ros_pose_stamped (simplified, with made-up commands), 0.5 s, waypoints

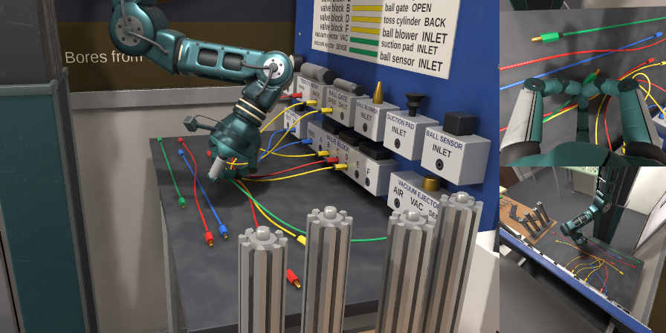R 222 -49 48, -19 49 -85, 66 71 26, 2, tips 0 -10 136, 6 4 133, -9 5 136. Base. Camera 55 -895 375, 25 91 -34, 97 -26 1
pose: {position: {x: 0.2220, y: -0.0489, z: 0.0476}, orientation: {x: -0.322, y: -0.907, z: -0.207, w: 0.177}}
gripper: {position: 0.0017}
thumb: {thumb_x: 0.0000, thumb_y: -0.0103, thumb_z: 0.1358}
index: {index_x: 0.0063, index_y: 0.0036, index_z: 0.1328}
middle: {middle_x: -0.0086, middle_y: 0.0050, middle_z: 0.1360}
base: {forward: 0.0000, left: 0.0000, turn_left: 0.000}

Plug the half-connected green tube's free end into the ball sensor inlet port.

pose: {position: {x: 0.2301, y: -0.1137, z: 0.0546}, orientation: {x: -0.391, y: -0.884, z: -0.225, w: 0.120}}
gripper: {position: 0.0000}
thumb: {thumb_x: 0.0000, thumb_y: 0.0009, thumb_z: 0.1291}
index: {index_x: -0.0033, index_y: -0.0017, index_z: 0.1262}
middle: {middle_x: 0.0065, middle_y: -0.0031, middle_z: 0.1245}
base: {forward: 0.0001, left: 0.0000, turn_left: 0.001}
